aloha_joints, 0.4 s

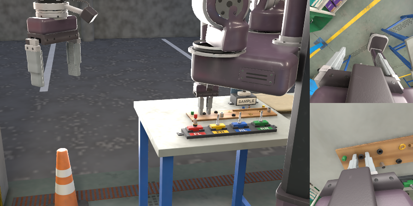R joints 35 69 26 87 3 -2 8, 332 -378 22, 0 -1 -100, -72 -70 0, 24. L joints 43 11 27 102 0 40 -43, 323 432 357, 0 0 -100, 0 -100 0, 94. Torso joints 946. Base. Camera -262 970 562, 50 -80 -33, -85 -53 1
[0.749, 0.201, 0.476, 1.772, -0.001, 0.693, -0.748, 1.00, 0.608, 1.206, 0.450, 1.517, 0.055, -0.038, 0.135, 0.26, 0.946, 0.000, 0.000, 0.000]

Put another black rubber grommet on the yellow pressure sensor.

[0.749, 0.201, 0.476, 1.772, -0.001, 0.693, -0.748, 1.00, 0.608, 1.209, 0.444, 1.521, 0.069, -0.038, 0.120, 0.19, 0.946, 0.000, 0.000, 0.000]
